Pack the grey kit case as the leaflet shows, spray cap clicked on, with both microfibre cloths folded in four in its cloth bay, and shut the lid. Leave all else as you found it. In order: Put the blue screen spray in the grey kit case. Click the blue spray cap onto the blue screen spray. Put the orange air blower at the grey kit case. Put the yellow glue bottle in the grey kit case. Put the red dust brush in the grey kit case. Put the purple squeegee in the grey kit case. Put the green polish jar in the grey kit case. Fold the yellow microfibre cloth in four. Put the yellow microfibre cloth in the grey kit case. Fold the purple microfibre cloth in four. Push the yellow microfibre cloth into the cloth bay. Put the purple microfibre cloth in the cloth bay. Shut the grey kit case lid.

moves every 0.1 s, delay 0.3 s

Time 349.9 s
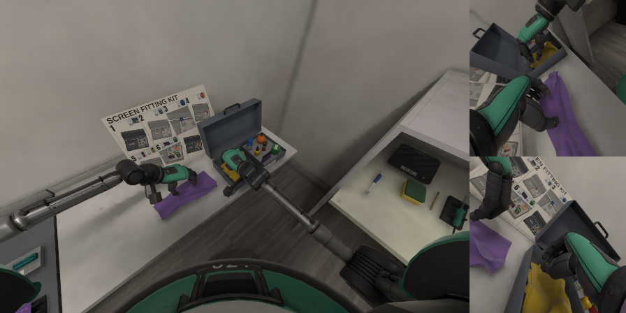C550 R490633359476586545445450567006t515536624i521557626m504557625r487558622l473560609e572598259 L451634329500600500424500435054t515488624i521419625m504419625r487419622l472416610e382563251

R500507501
R499515502 L500500500
R498518503
R498517503500501499500
R499511502
R500506500
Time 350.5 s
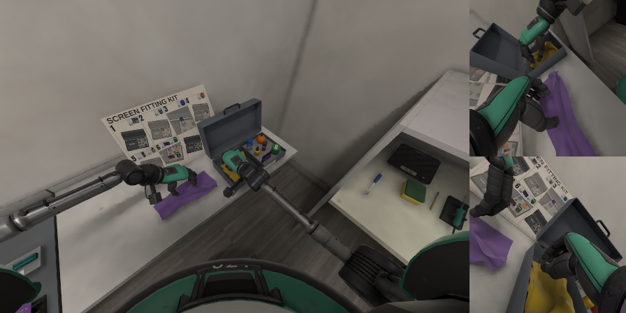C550 R490636359476586545445450567006t515536624i521557626m504557625r487558622l473560609e571598260 L451634329500600500424500435054t515488624i521419625m504419625r487419622l472416610e382563251

R500502500
R500501500
R500501500
hold
hold
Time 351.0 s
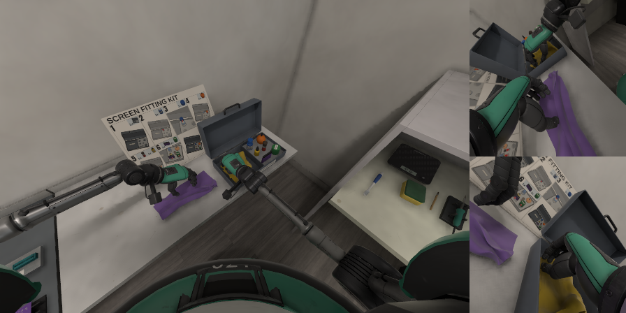C550 R489642360477586545445450567006t515536624i521557626m504557625r487558622l473560609e568599259 L451634329500600500424500435054t515488624i521419625m504419625r487419622l472416610e382563251

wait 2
R500501500
Rt500499500
R500501500
R500501502t500498500
R499501506
R498501510t500497501
R498502511500499501500
R498501511
R499502511t501497501
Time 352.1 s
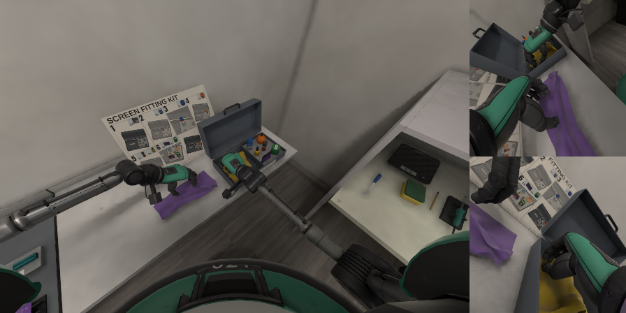C550 R489642362477586545445450567005t515537624i521557626m504557625r487558622l473560609e568599260 L451634329500600500424500435054t515488624i521419625m504419625r487419622l472416610e382563251

R498502508t500496501
R499502504t500496501
Rt500495501
hold
Rt500495502
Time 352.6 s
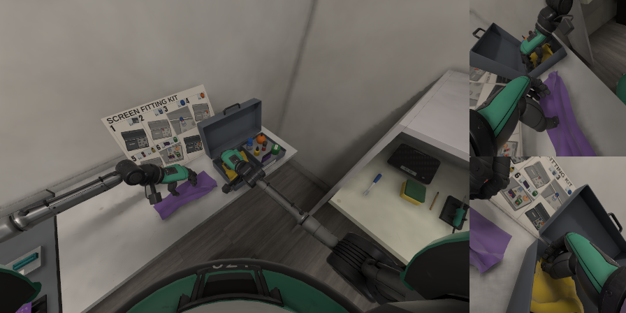C550 R488642366476586545445450567004t515538624i521557626m504557625r487558622l473560609e566597266 L451634329500600500424500435054t515488624i521419625m504419625r487419622l472416610e382563251

R501498500
R503486497t500495502
R508473495t500493501i500502500m500502500r500502500l500502500
R520459495t500491500i500508500m500508500r500508500l500508500
R533453496498499500500t500493499i500510500m500510500r500509500l500509500
R546455499497499501500r500507500l500507500
R553460503496498501500
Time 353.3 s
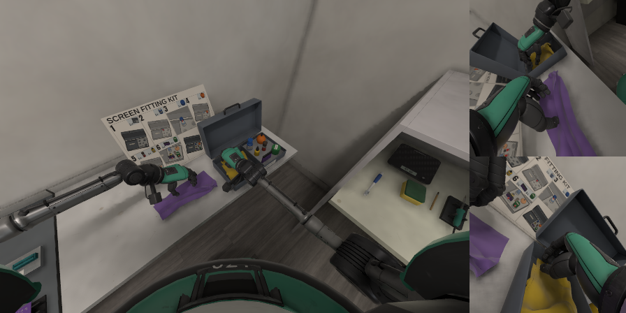C550 R489637365476586545445450567010t515532626i521558626m504558625r487559622l473561609e569597265 L451634329500600500424500435054t515488624i521419625m504419625r487419622l472416610e382563251

R558464505496498501500
R558464506496498501500
R558465506495498501500
R556466505495498501500
R547471504496499501500
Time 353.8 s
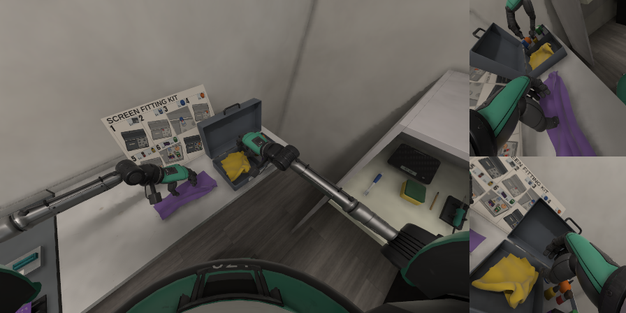C550 R511616365475588541444452568027t515526625i521568626m504568625r487568622l472570609e595585268 L451634329500600500424500435054t515488624i521419625m504419625r487419622l472416610e382563251

R534479503
R518488502
hold
hold
hold
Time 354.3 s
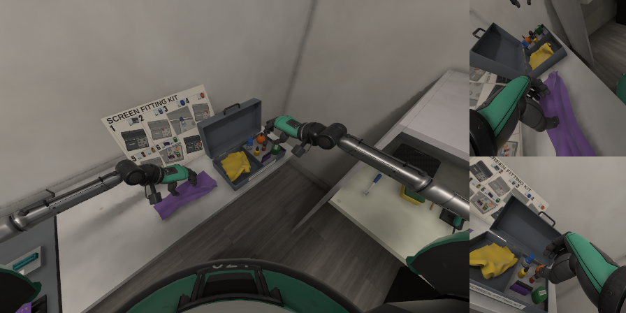C550 R536601368473590535443456570027t515526625i521568626m504568625r487568622l472570609e614563268 L451634329500600500424500435054t515488624i521419625m504419625r487419622l472416610e382563251

hold
R489507500500499500500t500505500i500496500m500497500r500497500l500497500
R476516499502498501500t500507500i500494500m500492500r500494500l500492500
R462526498503498501500t500507500i500494500m500495500l500495500
R454531498504498501500t500506500i500493500m500495500r500494500l500495500
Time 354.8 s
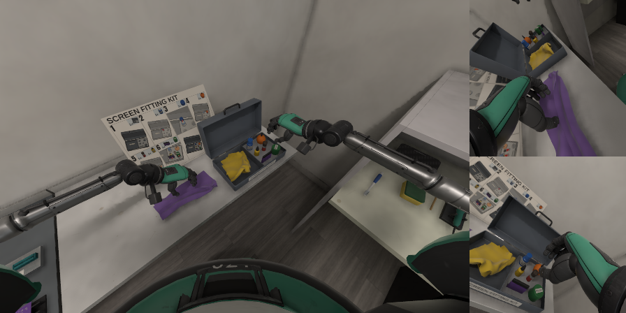C550 R537600368473590535443456569027t515526625i521567626m504568625r487568622l472570609e615562268 L451634329500600500424500435054t515488624i521419625m504419625r487419622l472416610e382563251

R448533498505498501500t500503499i500497499m500499500r500495500l500496500
R447534498505497501500t501507497i500495498m500497499
R447535498505497501500t500501500i500499500m500499500
R449535499505498501500t500504499i500497500m500499500
R458538499504498501500t500508498i500495499m500498499
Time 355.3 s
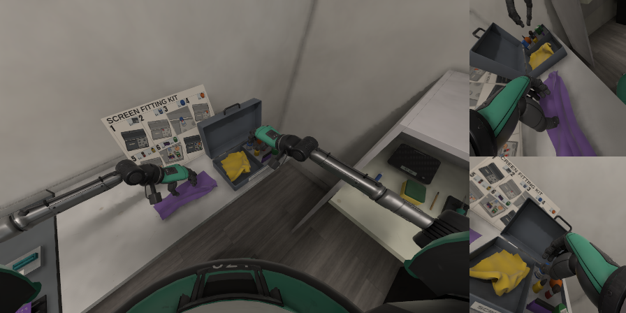C550 R516614367469587539441451564009t515535624i521558625m504560625r487559622l472561609e603576271 L451634329500600500424500435054t515488624i521419625m504419625r487419622l472416610e382563251

R469540500503499501500t501512496i500493498m500497499
R482537502t500496501i500502500m500500501
R491530502i500504501m500500501
R498517502i500503501
Rt500497501
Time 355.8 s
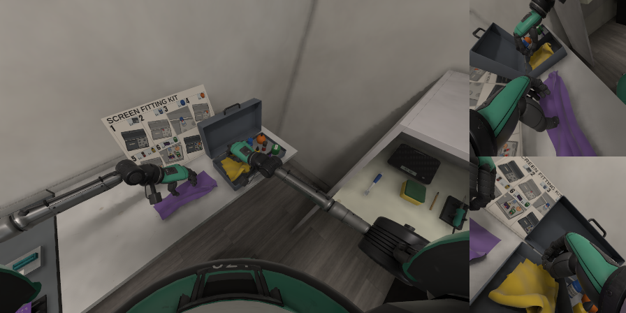C550 R495633367466584542440446559000t515544622i521554624m504557624r487558622l472560609e583589272 L451634329500600500424500435054t515488624i521419625m504419625r487419622l472416610e382563251

R500500500
hold
hold
R501501500
R500504500
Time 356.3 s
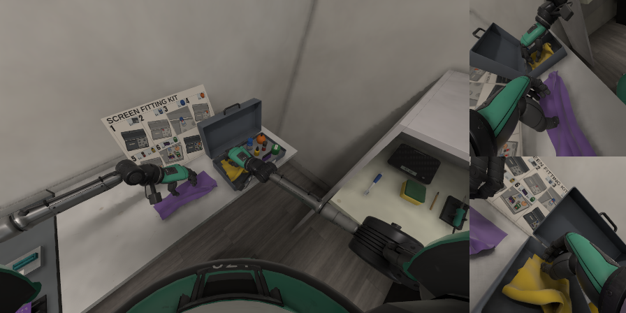C550 R493640367466584543440446559006t515536624i521557625m504558625r487558622l472560609e579591273 L451634329500600500424500435054t515488624i521419625m504419625r487419622l472416610e382563251

R500505500
R500503500
R500502500
R500502500
R501502498
R505502494
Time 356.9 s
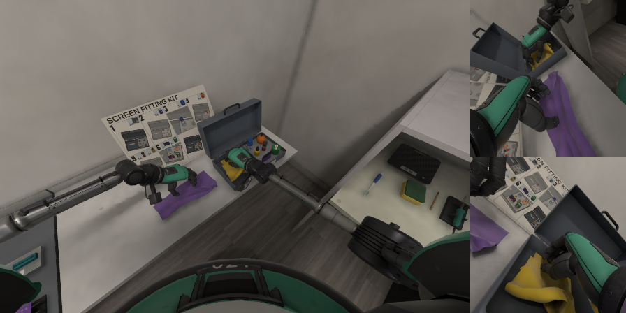C550 R493641367466584543440446559006t515536624i521557625m504558625r487558622l472560609e578591273 L451634329500600500424500435054t515488624i521419625m504419625r487419622l472416610e382563251

R508502492
R509502491t499499501
R508502491t499498501
R508501491
R507501493t500496501
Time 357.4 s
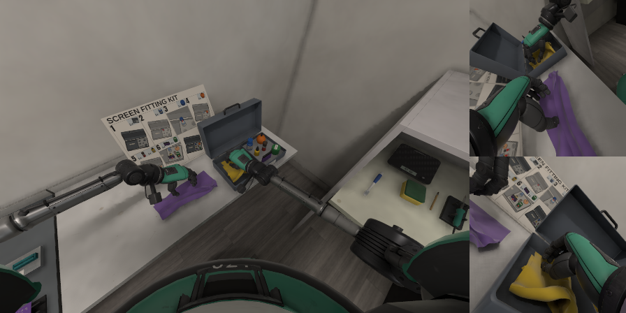C550 R495642366467584543440446559005t516538624i521557625m504558625r487558622l472560609e580591271 L451634329500600500424500435054t515488624i521419625m504419625r487419622l472416610e382563251

Rt500495501
Rt500494502
hold
Rt500494502
R499499500
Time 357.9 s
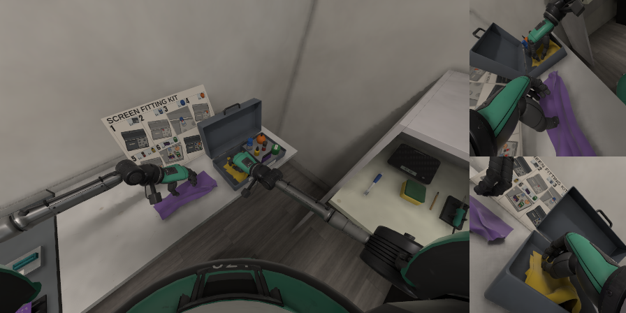C550 R498642362466584543440446559003t515539624i521557625m504558625r487558622l472560609e583592268 L451634329500600500424500435054t515488624i521419625m504419625r487419622l472416610e382563251

R493493498t500493501
R486489495
R481495494
R482504494t500502500
R488507496t500504499
hold
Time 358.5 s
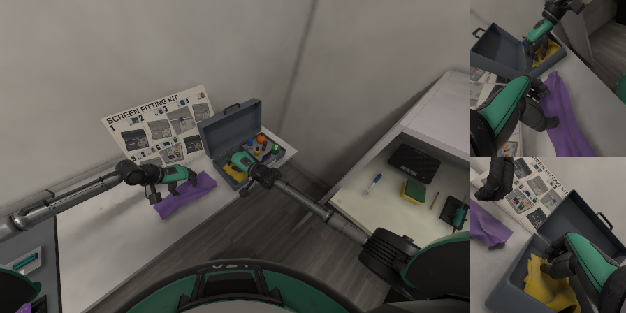C550 R495640361466584543440446559010t515533625i521557625m504558625r487558622l472560609e581593266 L451634329500600500424500435054t515488624i521419625m504419625r487419622l472416610e382563251

hold
Rt500501500
hold
R499498500501500501500
R498495499
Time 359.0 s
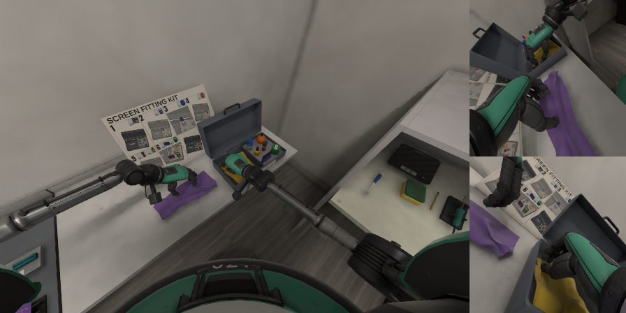C550 R490641360467584543440446559007t515536624i521557625m504558625r487558622l472560609e577595265 L451634329500600500424500435054t515488624i521419625m504419625r487419622l472416610e382563251

R497495498
R496497497
R496500497
R497502498
R499504499
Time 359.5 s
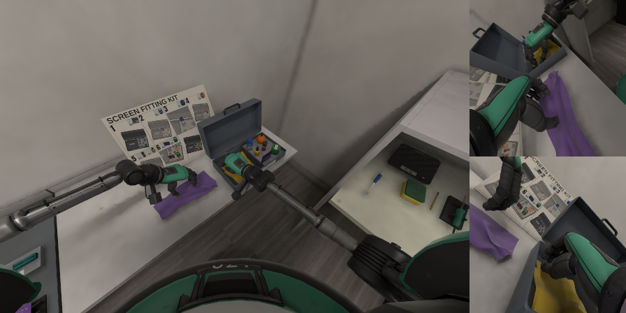C550 R490640359466583544441445559006t515536625i521557625m504558625r487558622l472560609e577595264 L451634329500600500424500435054t515488624i521419625m504419625r487419622l472416610e382563251

R500504500
R500503500
R500502500
R500502501
R499501503
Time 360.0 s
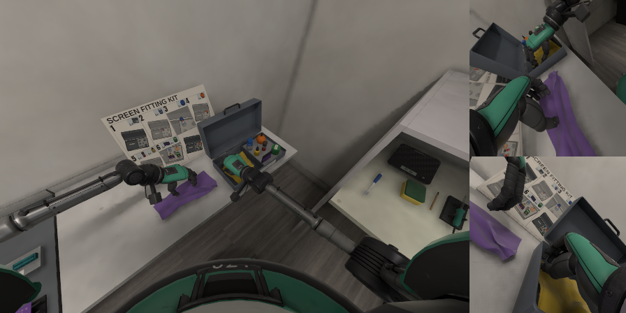C550 R489641358466583544441445559006t515536625i521557625m504558625r487558622l472560609e575596263 L451634329500600500424500435054t515488624i521419625m504419625r487419622l472416610e382563251

R498501505
R498502506
R498502507
R498501508t500498500
R498501506
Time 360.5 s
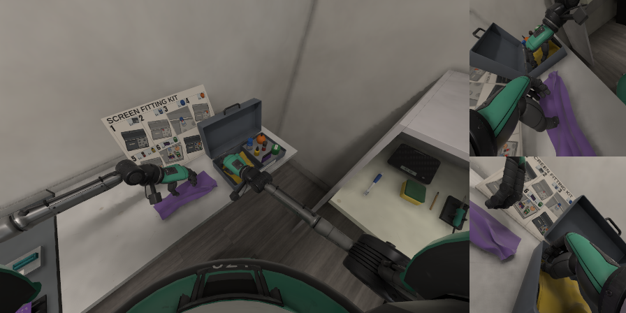C550 R488642360466583544441445559005t515537624i521557625m504558625r487558622l472560609e575596265 L451634329500600500424500435054t515488624i521419625m504419625r487419622l472416610e382563251

hold
Rt500497501
Rt500496501
hold
R500501501
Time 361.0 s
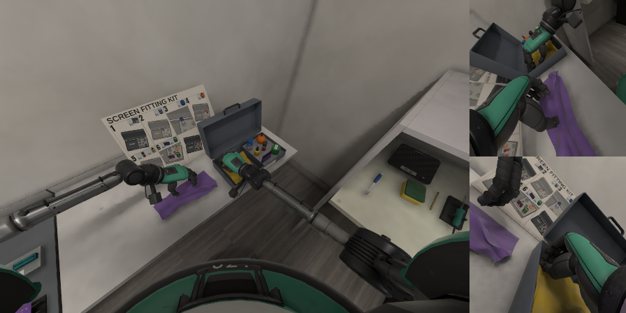C550 R487642362466583544441445559005t515538624i521557625m504558625r487558622l472560609e573595268 L451634329500600500424500435054t515488624i521419625m504419625r487419622l472416610e382563251

Rt500496501
R500501503501500501500
R500501504502500502500t500495501
R500501506503500502500
R501501506503500503500
R501502507503500503500t499496502
R502502507503500503500
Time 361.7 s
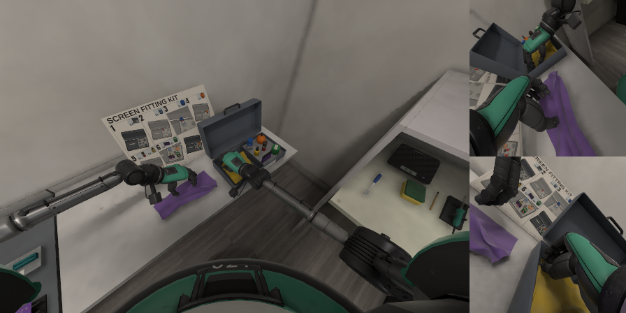C550 R487642364465582545442443558005t515537624i521557625m504558625r487558622l472560609e573595269 L451634329500600500424500435054t515488624i521419625m504419625r487419622l472416610e382563251

R503501505
R503501504501500501500t499495501
R502501503501500501500t499494501
hold
hold
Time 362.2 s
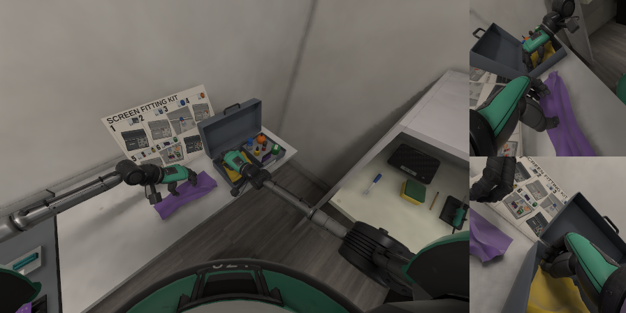C550 R488642366461578548444438555005t515538625i521557625m504558625r487558622l472560609e573594271 L451634329500600500424500435054t515488624i521419625m504419625r487419622l472416610e382563251

R500494500
R501487500
R503476498t499497500
R508468495t500500499i500502500m500502500r500502500l500502500
R521461495498500499500t500496499i500508500m500508500r500508500l500508500
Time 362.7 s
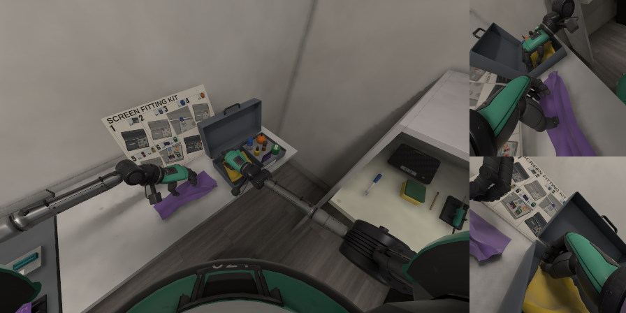C550 R488641367460578549445437555007t515535625i521557625m504558625r487558622l472560609e574593271 L451634329500600500424500435054t515488624i521419625m504419625r487419622l472416610e382563251

R535458497496501498500t501493499i500510500m500510500r500509500l500509500
R547459501495502497500r500507500l500507500
R553464502493502497500
R556466504493502496500t500499500
R556466505493502496500
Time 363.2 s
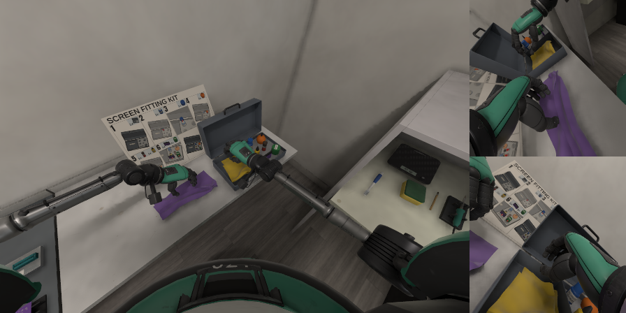C550 R496625366462579547444439557020t515529624i521564625m504565625r487565622l472567609e584591268 L451634329500600500424500435054t515488624i521419625m504419625r487419622l472416610e382563251

R555467505492502496500
R553468504492502497500
R544474503494502497500
R533481502496501498500
R517490501
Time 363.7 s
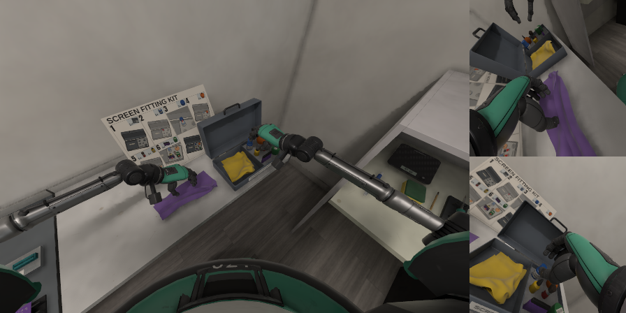C550 R523608367469587539443450565027t515526624i521568625m504568625r487568622l472570609e607572269 L451634329500600500424500435054t515488624i521419625m504419625r487419622l472416610e382563251

hold
hold
R500500501
hold
L500505500
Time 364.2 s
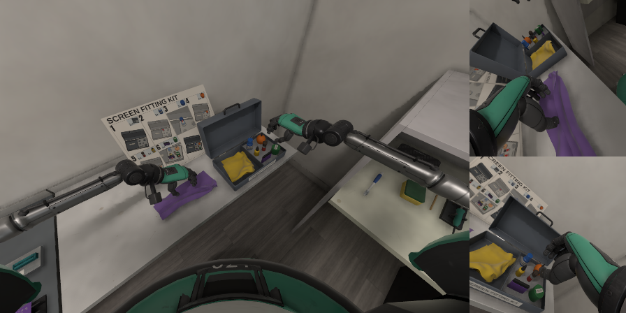C550 R537600368472590534443456569027t515526624i521568625m504568625r487568622l472570609e616560269 L451634329500600500424500435054t515488624i521419625m504419625r487419622l472416610e382563251

L500514500500499500500
L500521499500498499500
L501522500501497499500
L500518500
L500511500500499500500
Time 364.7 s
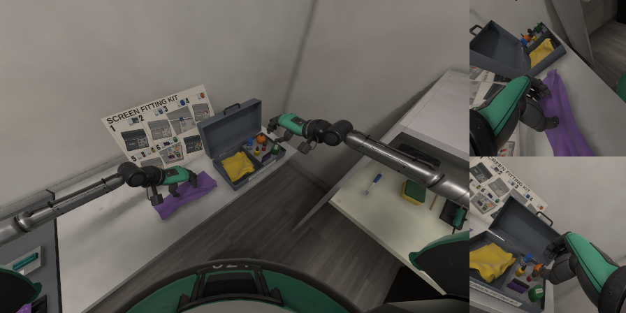C550 R537600368472590534443456569027t515526624i521568625m504568625r487568622l472570609e616560269 L451638329500600500425500434054t515488624i521419625m504419625r487419622l472416610e383564251

L500505500
L500504500
hold
L499504499
hold
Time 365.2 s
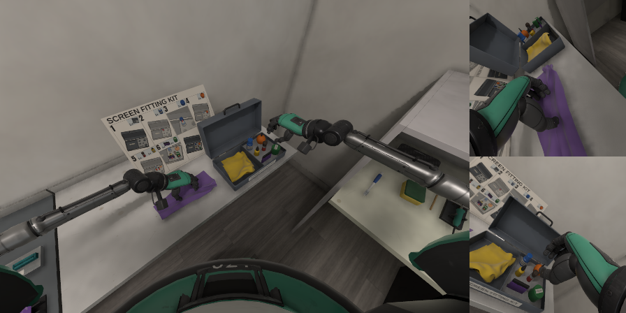C550 R537600368472590534443456569027t515526624i521568625m504568625r487568622l472570609e616560269 L451644329501600500426501432054t515488624i521419625m504419625r487419622l472416610e385567251

hold
L499504499500500500500
L500503499
L500503499499500501500t500494500i500505500m500505500r500505500l500504500
hold
Li500505500m500505500r500505500
L500503500i500504500m500505500r500506500l500504500
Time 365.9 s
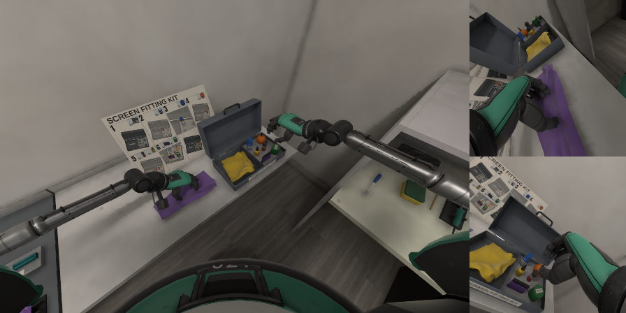C550 R537600368472590534443456569027t515526624i521568625m504568625r487568622l472570609e616560269 L451644330500600500426500432054t515488624i521419625m504419625r487419622l472416610e385568251

Lt500495500i500504500m500505500r500506500
Li500504500m500505500r500506500l500504500
Li500504500m500505500r500506500l500504500
Lt500494500i500504500m500505500r500506500l500504500
Lt500499500i500504500m500505500r500506500l500504500
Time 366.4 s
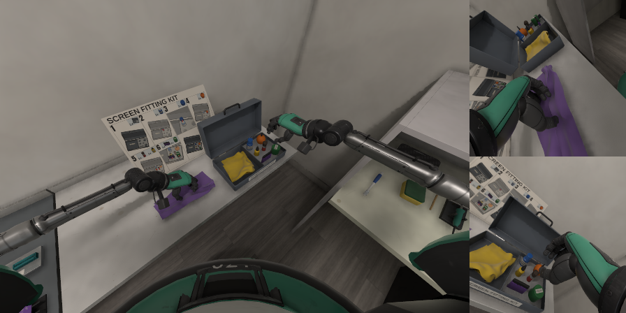C550 R537600368472590534443456569027t515526624i521568625m504568625r487568622l472570609e616560269 L451644330499600499426499432044t515486624i521427625m504427625r487429622l472423610e385568252

Li500504500m500505500r500506500l500505500
Li500504500m500505500r500506500l500505500
Li500504500m500505500r500506500l501506500
Li500504500m500505500r500506500l501506500
Li500504500m500506500r500506500l500506500
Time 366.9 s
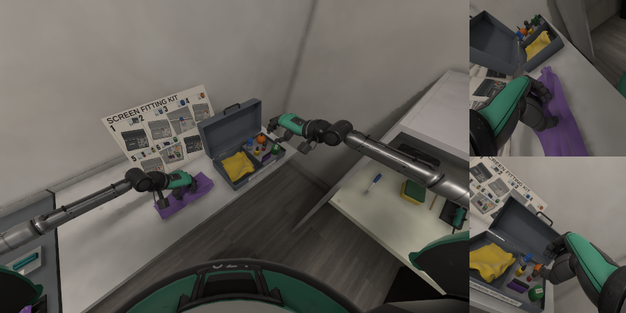C550 R537600368472590534443456569027t515526624i521568625m504568625r487568622l472570609e616560269 L451644330499600499426499432038t515486624i521433625m504435626r487438622l472430610e385568252

L499504499i500504500m500506500r500506499l500506500
Li500504500m500506499r500506499l500506500
Li500505500m500506499r500506500l500506500
Li500505500m500505500l500506500
L499503500i500505500m500504500l500506500
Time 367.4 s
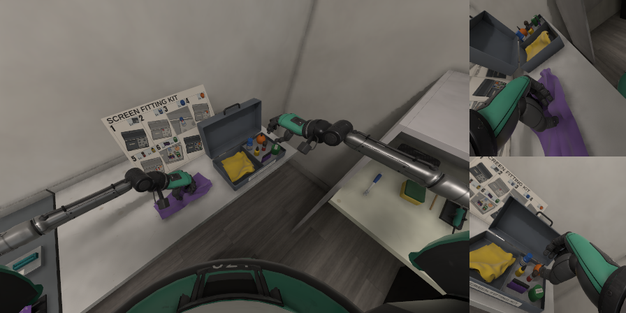C550 R537600368472590534443456569027t515526624i521568625m504568625r487568622l472570609e616560269 L451644330499600499426499432030t515487624i521439625m504444626r487448622l472440610e385568252

Li500505500m500505500l500506499
Li500505500
Li500506499
L500504499i500506499
Lt500488499i500502499
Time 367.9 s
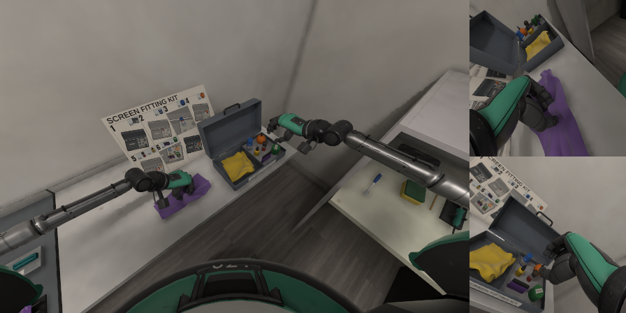C550 R537600368472590534443456569027t515526624i521568625m504568625r487568622l472570609e616560269 L451644330499600499426499432022t515486624i521446626m504452625r487453622l472450609e385568252

Lt501482499i500503499m500502499
Lt501477497i499505498m500504498
L500503500t501480497i499507498
Lt501484497i499508497
hold
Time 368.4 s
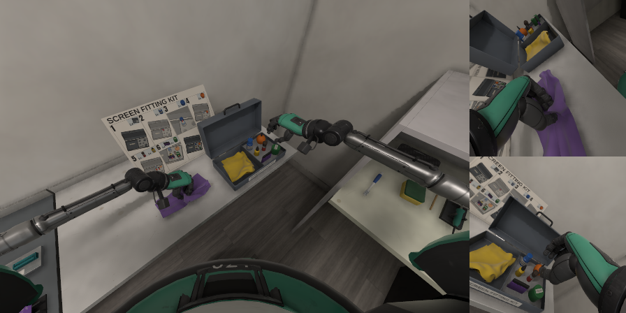C550 R537600368472590534443456569027t515526624i521568625m504568625r487568622l472570609e616560269 L451644330499600499427498432010t515478624i521452625m504454625r487453622l472451609e385568252

Lt502486497
hold
L500499500t502485496
L499491500
L499481500
L500468500
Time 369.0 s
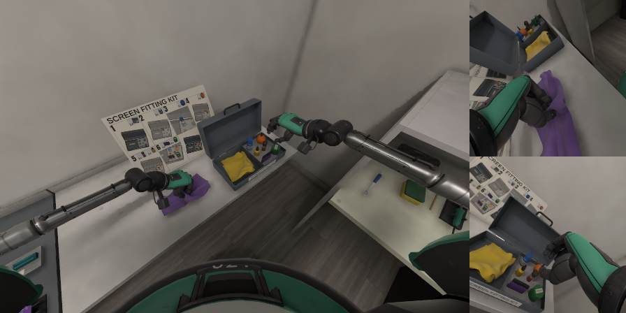C550 R537600368472590534443456569027t515526624i521568625m504568625r487568622l472570609e616560269 L451644330499600499426499432003t514472624i520454624m504455625r487453622l472451609e385568252

L501459500
L503455501
L506456502
L511457504
L513459506
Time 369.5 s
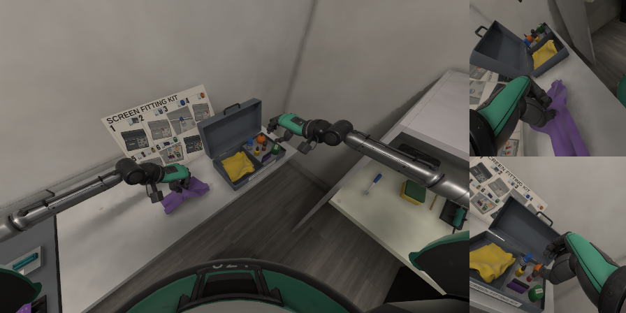C550 R537600368472590534443456569027t515526624i521568625m504568625r487568622l472570609e616560269 L451630329499600500427499432003t514471624i520454624m504454625r487453622l472451609e382563251

L513467505
L511476504
L507487502
L503494501
hold
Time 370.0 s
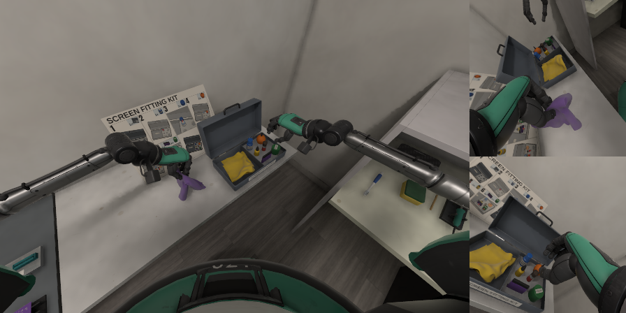C550 R537600368472590534443456569027t515526624i521568625m504568625r487568622l472570609e616560269 L456611332499600500427499432003t514471624i520454624m504454625r487453622l472451609e381559254

hold
hold
hold
hold
hold
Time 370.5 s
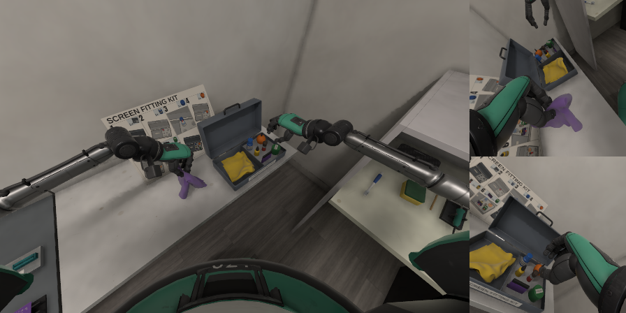C550 R537600368472590534443456569027t515526624i521568625m504568625r487568622l472570609e616560269 L458609332500600499427499432003t514471624i520454624m504454625r487453622l472451609e382559256

hold
hold
hold
hold
hold
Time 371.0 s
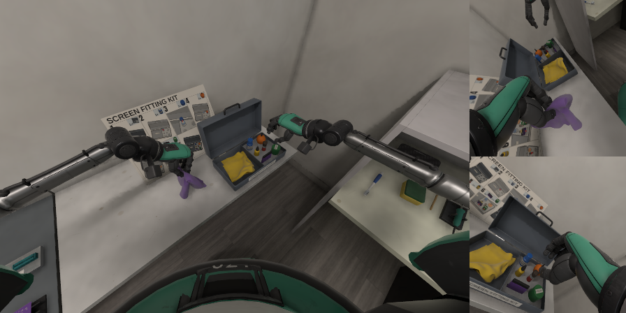C550 R537600368472590534443456569027t515526624i521568625m504568625r487568622l472570609e616560269 L458609332500600499427499432003t514471624i520454624m504454625r487453622l472451609e382559256

L512500505500502500500
L526499511501503500500
L539500517501504499500
L543502521501504500500
L543507523
L540510524
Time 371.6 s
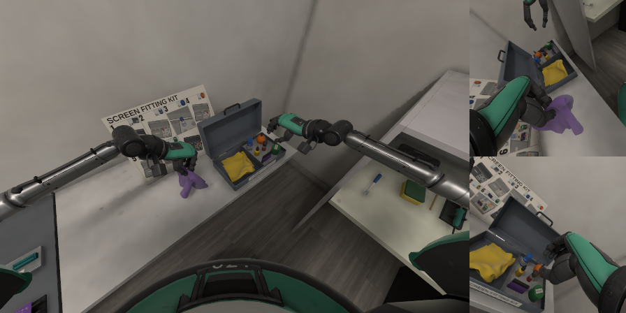C550 R538600368472590534443456569027t515526624i521568625m504568625r487568622l472570609e616560269 L462609334500600500425500434003t514471624i520454624m504454625r487453622l472451609e385563260

L536515525
L533517525
L530518524501501499500
L528519523
L526520522
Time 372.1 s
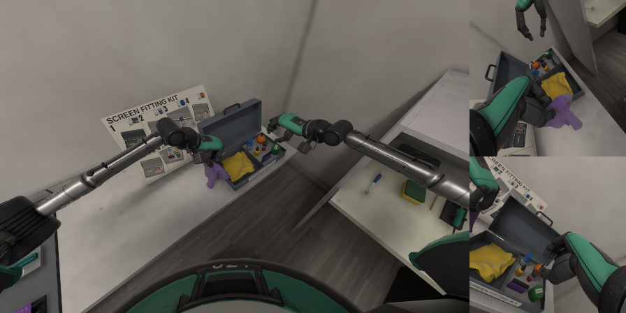C550 R537600368472590534443456569027t515526624i521568625m504568625r487568622l472570609e616560269 L483613346500600500423500437003t514471624i520454624m504454625r487453622l472451609e402572275

L526521521
L524521520501499500500
L523521519
L521522517
L520522517
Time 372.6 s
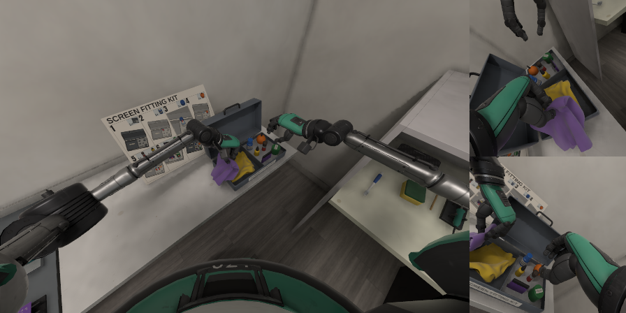C550 R537600368472590534443456569027t515526624i521568625m504568625r487568622l472570609e616560269 L497623358500600500422500438003t514471624i520454624m504454625r487453622l472451609e419576284

L518521516
L515518513
L509511508
hold
hold
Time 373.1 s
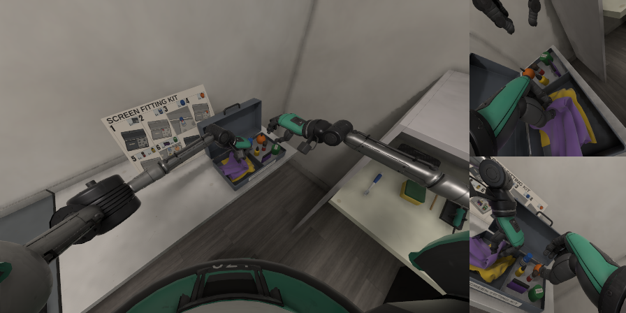C550 R537600368472590534443456569027t515526624i521568625m504568625r487568622l472570609e616560269 L508634367500600500422500437003t514471624i520454624m504454625r487453622l472451609e435576290

hold
hold
hold
Lt502488497i500504498m500501499r500498500l500498501
Lt501492499i501492502m500493500r500492500l499493501
